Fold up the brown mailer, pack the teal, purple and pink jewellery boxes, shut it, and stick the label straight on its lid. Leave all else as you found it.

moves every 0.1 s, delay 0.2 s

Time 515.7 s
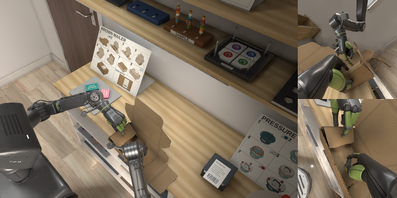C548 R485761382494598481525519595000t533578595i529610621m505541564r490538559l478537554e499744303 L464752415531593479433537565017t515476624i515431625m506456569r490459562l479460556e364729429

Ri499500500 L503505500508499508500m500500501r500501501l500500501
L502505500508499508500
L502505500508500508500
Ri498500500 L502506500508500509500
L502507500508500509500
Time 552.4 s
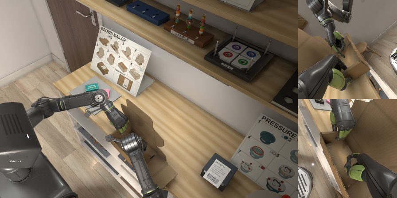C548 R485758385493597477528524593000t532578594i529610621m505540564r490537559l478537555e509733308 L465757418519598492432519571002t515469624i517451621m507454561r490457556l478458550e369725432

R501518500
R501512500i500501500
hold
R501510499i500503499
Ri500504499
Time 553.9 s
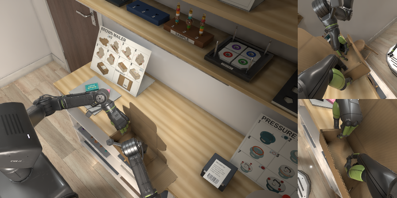C548 R485761385494598482528519594000t532578594i528606623m505540564r490537559l478537555e508735305 L465754417512599498430510570006t514471624i517448623m507453562r490457556l478458550e372722434

Ri502511496 L497478500501499502500t500503499i499495500m500501501r500501501l500501501
Ri502511495 L495475502499497503500t500503500
L493476505497494504500i499495501m500501503r500501502
Ri501507496 L492481508494490505500t501499501i499494502m500501504r500501504l500500503
Ri501506498 L492486511493487507500i499493502m500502506l501501503
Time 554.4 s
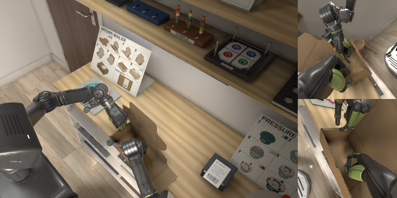C548 R485761385494598482528520594000t532578594i529612620m505540564r490537559l478537555e508735305 L463744418507600498426507567011t514474623i516443623m507454564r490458557l478459551e372717436

Ri501506497 L492489512492486508500i499494502m500501504r500503504l501502506
Ri501504498 L491489512492486508500m500502505r500501505l501501503
Ri501502499 L491489512493487508500i499498500m499501504r500501505l500500503
Ri501503499 L492490511493488507500i500499500m499501504r500499503l500500502
Ri500502499 L495494507495492504500r500500502l501501502
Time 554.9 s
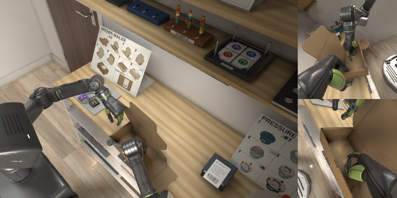C548 R485762385494598481528520594000t532578594i530616618m505540564r490537559l478537555e508735305 L457737423496599485411503545012t515473624i515435625m507457572r490460564l478460557e369713438

Ri500500501 Ll501500501
Ri500499501 Ll501500501
Ri500498501 Ll500500501
Li500499500
Ri500498501 Lt500504501i500494502m500500505
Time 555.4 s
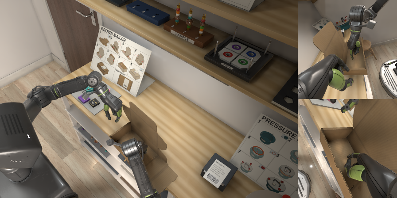C548 R485761386494598482528519594000t532578594i529615620m505540564r490537559l478537555e508735305 L456735425494598480408502539012t515473624i515434625m506457574r490460566l479461560e368712439

Ri500496502 Lt500516503i500482503m499495523
Ri500495502 Lt500528501i502471501m499473543
Ri500496502 Lt500533498i506469497m499448544
Ri500495502 Lt501524496i505479496m501448526
Ri499494502 Li503489497m501468509
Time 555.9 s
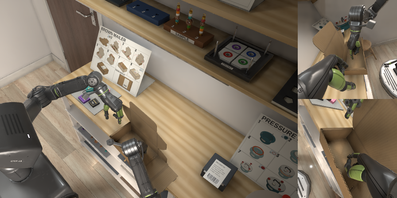C548 R485761386494598482528519594000t532578594i529614620m505540564r490537559l478537555e508735305 L456735425494598480408502539078t515504625i519401626m505421623r490460566l479461560e368712439

Ri499495502 Li503496499m501482500
Ri499493502 Li503499500
Ri499492503
Ri499491503
Ri499491503
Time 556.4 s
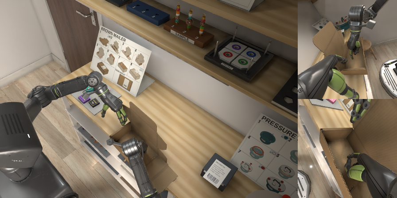C548 R485761386494598482528519594000t532578594i529613620m505540564r490537559l478537555e508735305 L456735425494598480408502539096t516512623i524394624m506394625r490460566l479461560e368712439

Ri499490503
hold
hold
hold
Ri499490504
hold
hold
Ri498488504
hold
Ri498487504
hold
Ri498486504
Ri498486505
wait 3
Ri498486504
hold
Ri498485504
Ri498486504
hold
Ri498485504 L498498502499498501500t500498501i500502501m500503500
R500510494 L492497509496493502500
